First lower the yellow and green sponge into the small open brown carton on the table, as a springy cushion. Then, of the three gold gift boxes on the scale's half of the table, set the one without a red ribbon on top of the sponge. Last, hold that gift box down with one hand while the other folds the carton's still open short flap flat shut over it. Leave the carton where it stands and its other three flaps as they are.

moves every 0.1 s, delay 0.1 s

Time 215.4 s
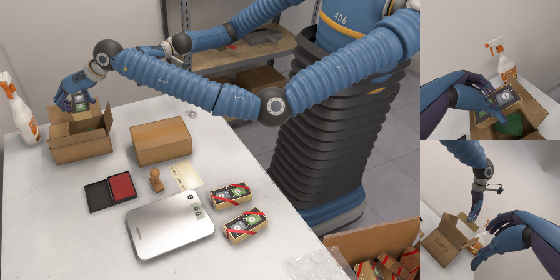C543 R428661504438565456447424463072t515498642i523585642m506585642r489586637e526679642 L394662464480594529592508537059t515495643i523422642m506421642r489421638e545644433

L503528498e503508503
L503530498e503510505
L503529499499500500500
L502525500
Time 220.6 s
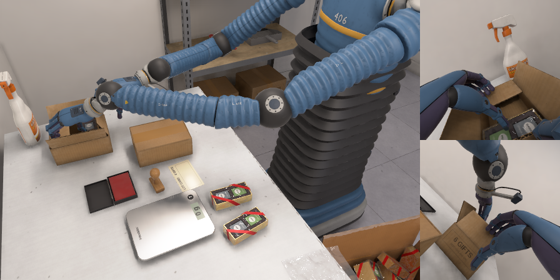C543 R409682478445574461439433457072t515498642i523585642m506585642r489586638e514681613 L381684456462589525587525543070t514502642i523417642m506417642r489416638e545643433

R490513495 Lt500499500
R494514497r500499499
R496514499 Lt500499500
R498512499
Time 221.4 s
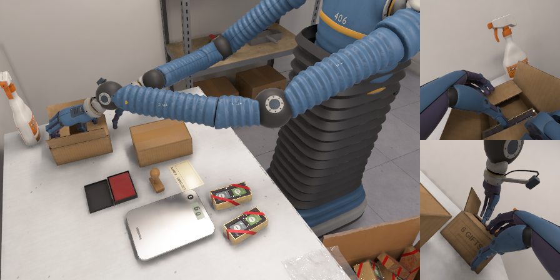C543 R404692476445574461439433457073t515498642i523585642m506586642r489585637e515683609 L381684456462589525587525543069t515500643i523417642m506417642r489416638e545643433

hold
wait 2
R503495500
R505491502 L501498500
R509482505 L501494500
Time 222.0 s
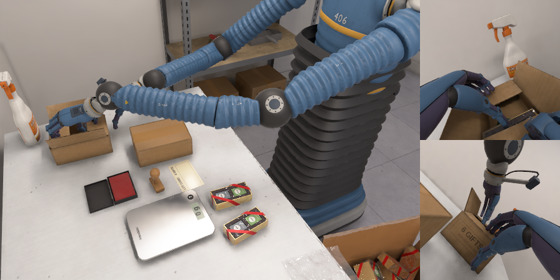C543 R405692476445574461439433457073t515498642i523585642m506585642r489585637e516683609 L381684456462589525587525542069t515500643i523417642m506417642r489416638e545643433

R514474508 L501489500t499501500i500498500m500498500r500499500
R520465513e495489521 L501478499499500502500t500506499i500495500m500495500r500495500
R524460520t500498500i500502500m500502500r500503500e495486528 L503467499499500503500t500509499i500492500m500492500r500492500
R526459526t500495499i500506500m500506500r500506500e498485534 L507456500498500505500t500510501i500490500m500490500r500490500
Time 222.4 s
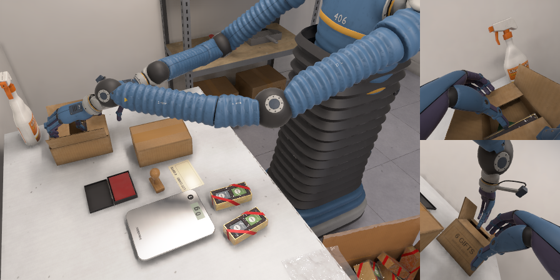C543 R410682480445574461439433457072t515498642i523585642m506585642r489585637e515681615 L381680456461589524587526542072t514502642i523415642m506415642r489414638e545642432

R528462531t500492501i500509500m500509500r500509500 L512450501498500507500t500511500i500489500m500489500r500490500
R528466536t500490500i500510500m500510500r500510500 L519449501497500508500t501508500i500489500m500489500r500489500e511501477
R528470538t500489499i500510500m500510500r500511500 L525451503497500509500t501511497i500490500m500489500r500489500e514505475
R529474540t500488498i500511500m500511500r500511500 L532454505497500509500t500511497i500490500m500490500r500489500
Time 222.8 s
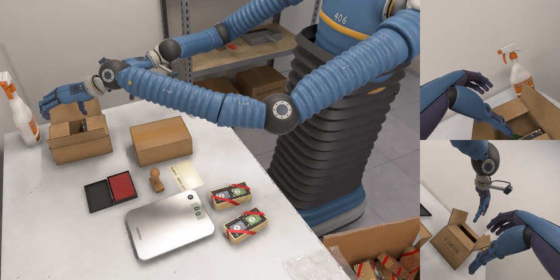C543 R423665495445574461440433457093t514488643i523596643m506596642r489596637e517673636 L386658456451585520583538541101t515515643i523399643m506399642r489399638e550643419

R528478539t501489497i500511500m500511500r500511500 L538459506497501509500t500510497i500492500m500492500r500492499
R523484531t501490497i500510500m500510500r500510500 L541466508497501509500
R516489521r500506500 L541475509497500508500e521517481
R509495511 L531485508498500505500
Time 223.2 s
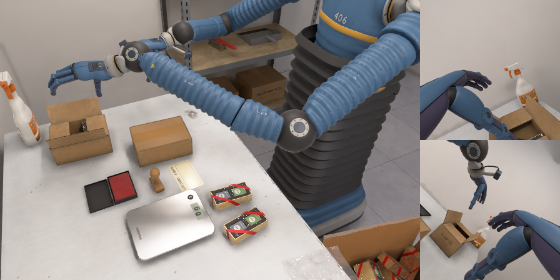C543 R433657509445574461440433457116t515475639i523610643m506609642r489611637e522668650 L401642459440578516577550539116t515527639i523390643m506390642r489389637e560650409

L520493505499501503500
L509497503
hold
R501498500 L502498500
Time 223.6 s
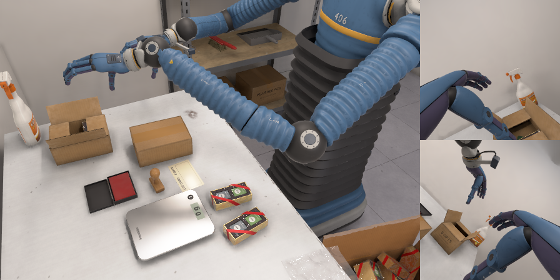C543 R435657511445574461439433457116t515473639i523611643m506611642r489612637e522668652 L408639460437576515575554538116t515527639i523390643m506390642r489389637e563652407

hold
hold
hold
hold
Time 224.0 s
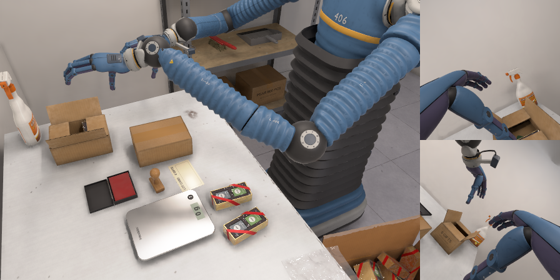C543 R435657511445574461439433457116t515473639i523611643m506611642r489612637e522668652 L408639461437576516575554538116t515527639i523390643m506390642r489389637e563652407

hold
hold
hold
hold
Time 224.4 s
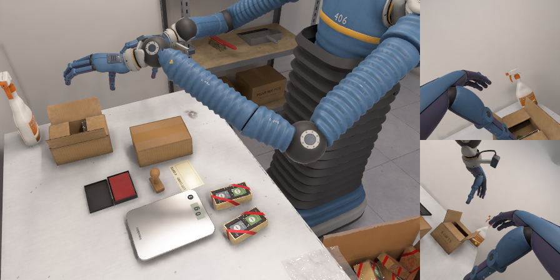C543 R435657511445574461439433457116t515473639i523611643m506611642r489612637e522668652 L408639460437576516575554538116t515527639i523390643m506390642r489389637e563652407

hold
hold
hold
hold
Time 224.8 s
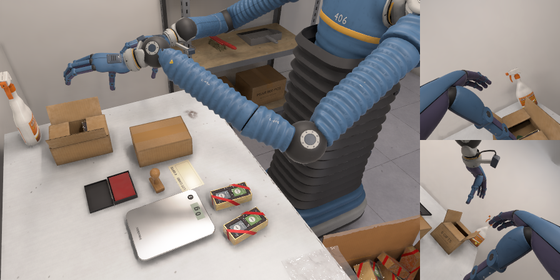C543 R435657511445574461439433457116t515473639i523611643m506611642r489612637e522668652 L408639461437576516575554538116t515527639i523390643m506390642r489389637e563652407

done
